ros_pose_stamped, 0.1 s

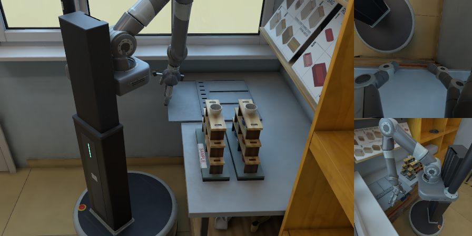R 361 31 29, -13 16 -98, 68 73 2, 63, tips 0 -44 176, 30 125 157, 0 43 178, -30 125 157. Base. Camera -738 -1117 1015, 59 57 -58, 70 -71 1
pose: {position: {x: 0.3611, y: 0.0307, z: 0.0294}, orientation: {x: -0.363, y: -0.926, z: -0.049, w: 0.092}}
gripper: {position: 0.0633}
thumb: {thumb_x: 0.0000, thumb_y: -0.0441, thumb_z: 0.1760}
index: {index_x: 0.0303, index_y: 0.1247, index_z: 0.1568}
middle: {middle_x: 0.0000, middle_y: 0.0425, middle_z: 0.1778}
ring: {ring_x: -0.0303, ring_y: 0.1245, ring_z: 0.1572}
base: {forward: 0.0000, left: 0.0000, turn_left: 0.000}

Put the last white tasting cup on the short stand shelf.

pose: {position: {x: 0.3762, y: 0.0176, z: 0.0294}, orientation: {x: -0.364, y: -0.926, z: -0.049, w: 0.093}}
gripper: {position: 0.0638}
index: {index_x: 0.0303, index_y: 0.1250, index_z: 0.1573}
middle: {middle_x: 0.0000, middle_y: 0.0428, middle_z: 0.1778}
ring: {ring_x: -0.0303, ring_y: 0.1245, ring_z: 0.1574}
base: {forward: 0.0000, left: -0.0001, turn_left: 0.000}
